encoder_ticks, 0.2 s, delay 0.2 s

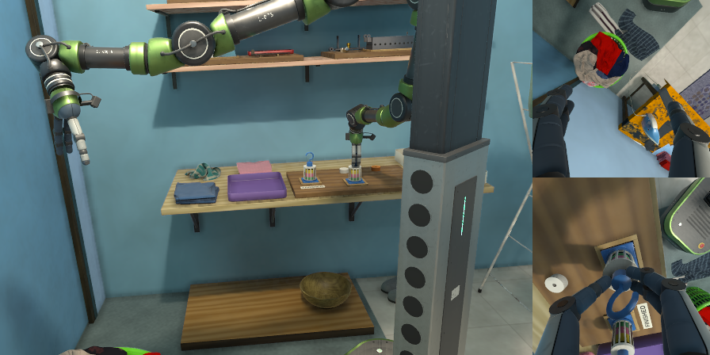R joints 22 7 76 -22 -49 -145, 513 -431 125, 0 1 -100, -67 74 1, 22, tips 0 -22 146, 12 15 147, -12 19 147. L joints 55 65 29 -36 -115 -65, 403 794 433, 0 0 -100, -100 0 0, 126, tips 0 75 145, 12 -74 147, -12 -74 147. Torso joints 830. Base. Camera -668 1106 676, 73 -62 -30, -66 -75 -4
2298,2128,2915,1798,1495,403,22,0,-22,146,12,15,147,-12,19,147,2679,2784,2381,1642,743,1311,126,0,75,145,12,-74,147,-12,-74,147,830,0,0,2048

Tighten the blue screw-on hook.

2247,2237,2766,1588,1142,1064,4,0,-10,142,12,9,144,-12,10,144,2679,2784,2381,1642,743,1311,126,0,75,145,12,-74,147,-12,-74,147,830,0,0,2048
